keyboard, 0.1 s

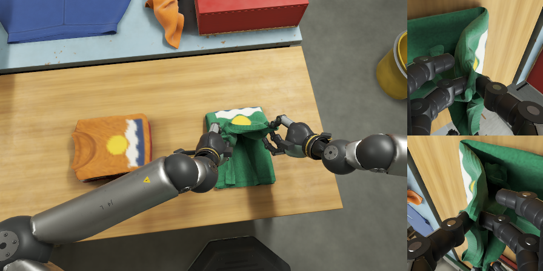R 210 773 259, -41 75 52, 9 60 -80, 1, tips 0 -10 146, 23 29 146, 0 8 147, -23 30 147. L 52 771 241, 22 76 61, -9 -61 79, 1, tips 0 8 145, 23 -29 146, 0 -10 146, -23 -30 147. Base. Camera 913, 1 95 30, 100 -1 0

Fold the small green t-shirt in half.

R> f8 s8 i2 x1 L> f8 s9 i2 x1
